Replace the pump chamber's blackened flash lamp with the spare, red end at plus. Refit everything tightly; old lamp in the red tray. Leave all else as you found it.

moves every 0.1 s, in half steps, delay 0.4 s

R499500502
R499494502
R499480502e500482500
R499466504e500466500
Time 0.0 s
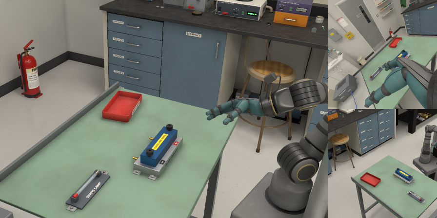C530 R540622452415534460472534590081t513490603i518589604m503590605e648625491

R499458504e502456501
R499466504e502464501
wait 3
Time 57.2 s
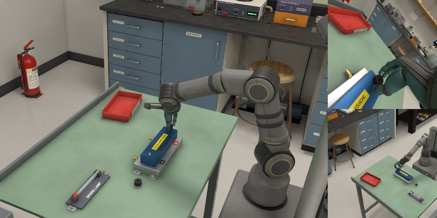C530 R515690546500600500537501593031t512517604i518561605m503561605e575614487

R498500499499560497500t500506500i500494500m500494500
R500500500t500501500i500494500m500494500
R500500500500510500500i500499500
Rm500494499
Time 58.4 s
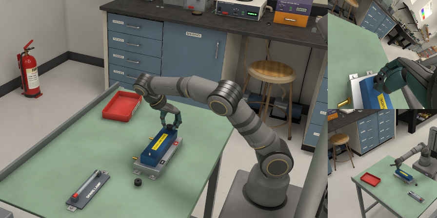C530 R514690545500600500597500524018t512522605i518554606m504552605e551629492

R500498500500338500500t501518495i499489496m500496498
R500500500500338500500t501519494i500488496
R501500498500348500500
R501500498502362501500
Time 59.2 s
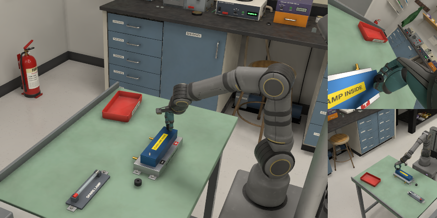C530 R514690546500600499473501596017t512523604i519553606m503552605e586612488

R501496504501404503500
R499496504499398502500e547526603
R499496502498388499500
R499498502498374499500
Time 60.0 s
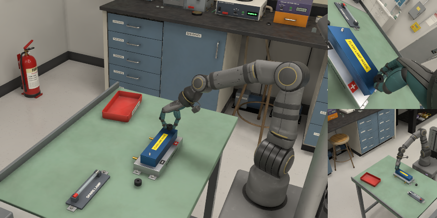C530 R514690545500600500400500510017t512524604i519554606m503553605e602614505

R500500500500340500500e383592576
R500500500498360499500
R500498500498390499500t502515496i499488496e400542516
R500498500501430498500t501507498i499495498m500498499
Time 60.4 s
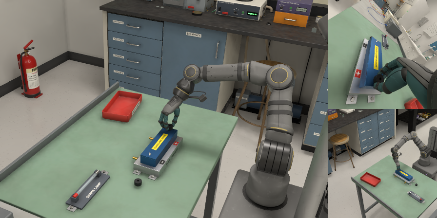C530 R514690545500600501425500433017t512523604i519553606m503552605e604630531

Rt499500500i500501500m500501500
R500498500500490500500t499499500
R499498502500508500500t499499500i500502500m500502500
R499498502500530500500t499498500i500502500m500503500
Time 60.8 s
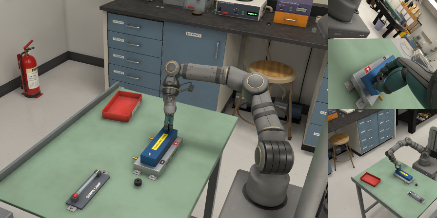C530 R514690545500600499490499401017t513523604i519553606m503552605e587643541

R499496502500556500500t500497500i500504500m500504500
R502496501500590500500t500495500i500507500m500507500
R502496501500622500500t500497500i499505500
R502498501500646500500t500499500i499502500e607412429
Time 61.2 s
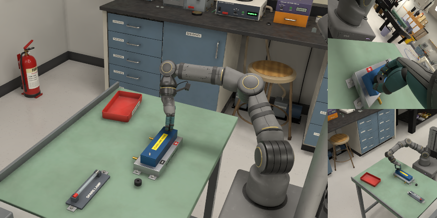C530 R514690545500600500497500400021t512521605i519556606m503554605e583644541

R500498500500658500500
R499500502499662502500t501501500
R499500502499662502500
R501502503499650502500
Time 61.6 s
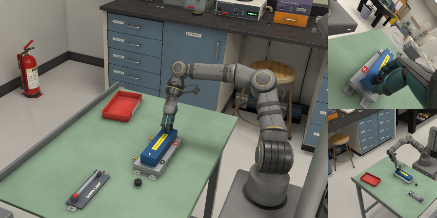C530 R514690546500600500450500413032t512517605i518562606m503560605e593639539

R503504503499632502500
R503506503500616500500e447450359
R501508503500606500500
R501508503498598499500
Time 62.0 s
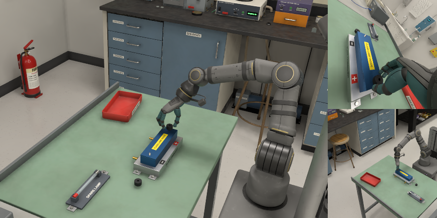C530 R514689545500600500401500483031t513518605i518561606m503561605e605622520

R499506502498594499500
R497502501499596502500
R497500501499610502500
R497496503501626503500
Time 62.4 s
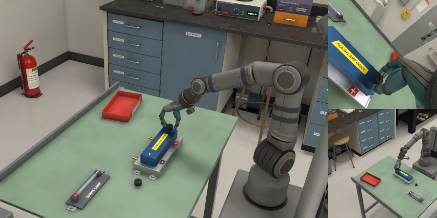C530 R515690546501600501412500547031t513518605i518561606m503561605e598612496

R499496504504642501500
R499496504504652501500
R499498502504658499500
R498498499502662501500
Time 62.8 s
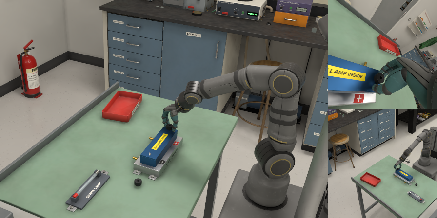C530 R515691545501600498449502586031t513518605i518561606m503561605e593611490

R499500497500662500500
R499500497500660500500t500502500i500497500m500499500
R499502496501640498500t500505500i500494500m500495500
R499500497501616498500t500505500i500493500
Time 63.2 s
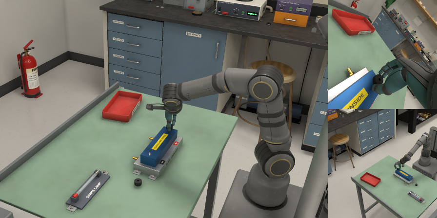C530 R515690546500600500528500596031t513518605i518561606m503561605e578613487

R499500497499576497500t500505500i500493500m500495500
Rt500500499i500493500m500495500
Rt500499500i500498499m500495500
R502500501500504500500i500499499m500495500
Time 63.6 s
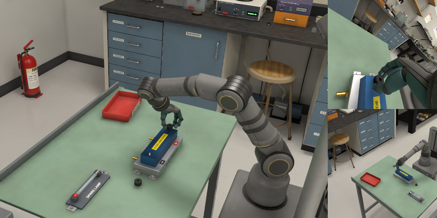C530 R514690546500600500591500542025t513520605i518557606m503558605e557624489

Rm500495500
Rt501506499i499493498m500499499
Rt501511497i499489497m501498498
R499500502500486500500t501513497i499489497m501497498
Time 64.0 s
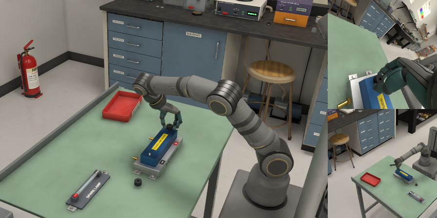C530 R515690545501600500598500518021t512520605i518554606m503553605e551629492

R499498502500448500500t501511497
R499498502499408502500t502512497i500489497
R499498502499372502500t502513496i500488496
R499498502500352500500t502511497i500489497
R499498502500342500500
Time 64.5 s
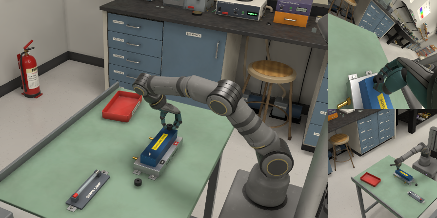C530 R515690545500600500598500519018t512522604i518553606m504552605e551629492

R497498501500338500500t502514497i499489497
R497498501500338500500t502516496i499488496m500497499
R498500499500344500500
R498500499500356500500t502516495
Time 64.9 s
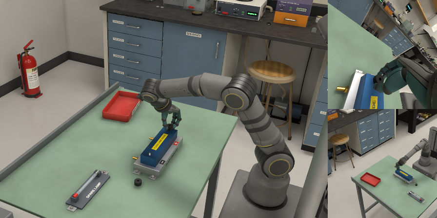C530 R515690546500600500571500570018t512522604i518553606m504551605e562620487

R499500497500370500500i498487495
R499498497499382502500e561498520
R498498499501392503500e548502532
R497498501501398503500t501513496m500495498
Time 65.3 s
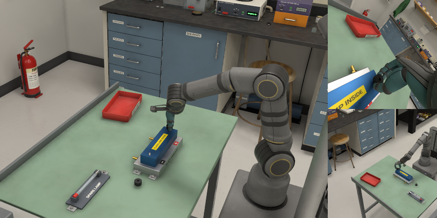C530 R515690546500600499491501600017t512522604i519553606m504551605e584612488

R497496501501398503500e546516578
R497494501499384502500
R498496499498370499500
R498500499498354499500
